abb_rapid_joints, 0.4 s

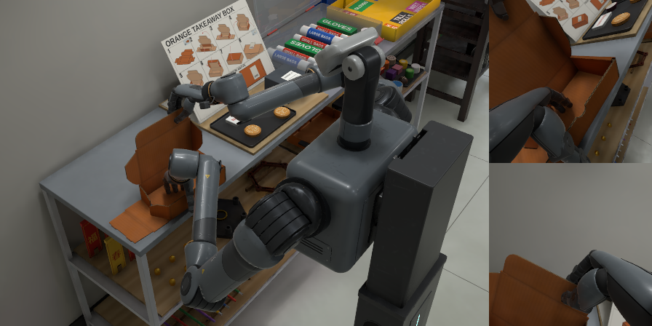R joints 58 60 -66 115 18 -56 94, 651 -71 1021, 37 28 -88, 93 -6 37, 3, tips 17 34 124, 24 53 125, 6 54 125, -13 54 121. L joints 26 20 -41 103 20 -77 26, 551 18 824, -9 3 -100, -89 45 9, 90, tips 17 7 123, 28 -100 125, 6 -101 125, -17 -100 121. Torso joints 638. Base. Camera -379 865 2002, 49 -59 -65, -78 -62 -2
T_ROB_R: MoveAbsJ [57.6,60.2,-65.7,115.3,18.2,-55.7,94.2], vmax, fine, tool0;
T_ROB_R: g_MoveTo 3.0;
T_ROB_R: Set_thumb [17.0,34.3,123.9];
T_ROB_R: Set_index [24.0,53.0,125.2];
T_ROB_R: Set_middle [5.6,54.4,124.6];
T_ROB_R: Set_ring [-13.2,54.1,121.2];
T_ROB_L: MoveAbsJ [25.7,20.0,-41.1,103.1,20.0,-77.5,25.9], vmax, fine, tool0;
T_ROB_L: g_MoveTo 90.4;
T_ROB_L: Set_thumb [16.8,6.6,123.4];
T_ROB_L: Set_index [28.5,-100.1,124.8];
T_ROB_L: Set_middle [5.6,-100.7,124.6];
T_ROB_L: Set_ring [-17.3,-99.8,120.9];
Set_torso [637.7];
Set_base [0.0,0.0,0.0];

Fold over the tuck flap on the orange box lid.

T_ROB_R: MoveAbsJ [53.7,58.5,-65.6,113.3,5.6,-53.2,98.0], vmax, fine, tool0;
T_ROB_R: g_MoveTo 0.0;
T_ROB_R: Set_thumb [18.0,45.5,119.7];
T_ROB_R: Set_index [23.0,44.8,122.0];
T_ROB_R: Set_middle [5.6,52.1,123.3];
T_ROB_R: Set_ring [-12.2,48.1,121.2];
T_ROB_L: MoveAbsJ [26.2,19.6,-41.1,101.0,21.8,-78.5,25.5], vmax, fine, tool0;
T_ROB_L: g_MoveTo 88.2;
T_ROB_L: Set_thumb [16.9,6.7,123.3];
T_ROB_L: Set_index [28.7,-100.0,124.8];
T_ROB_L: Set_middle [5.6,-95.9,127.0];
T_ROB_L: Set_ring [-17.1,-99.3,121.4];
